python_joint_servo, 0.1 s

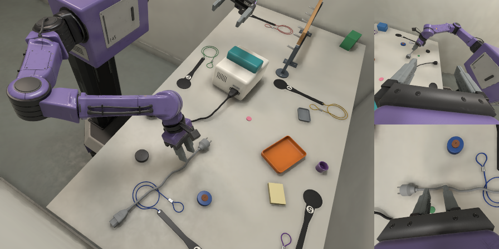R joints 100 54 75 99 53 78 30, 608 -255 858, 42 -2 -91, -4 -100 0, 33. L joints 148 53 34 95 38 -86 124, 483 159 1119, -11 -94 -32, -98 6 16, 94. Torso joints 643. Base. Camera 762 -612 1572, -25 52 -82, 84 54 9
right.servo_j([1.751, 0.938, 1.315, 1.732, 0.931, 1.369, 0.518])
right.gripper.move(0.033)
left.servo_j([2.584, 0.920, 0.592, 1.653, 0.662, -1.493, 2.169])
left.gripper.move(0.094)
torso.move(0.643)
base.move(0.000, 0.000, 0.000)

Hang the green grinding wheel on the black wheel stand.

right.servo_j([1.758, 0.979, 1.293, 1.898, 0.882, 1.394, 0.608])
left.servo_j([2.584, 0.920, 0.592, 1.653, 0.662, -1.492, 2.169])
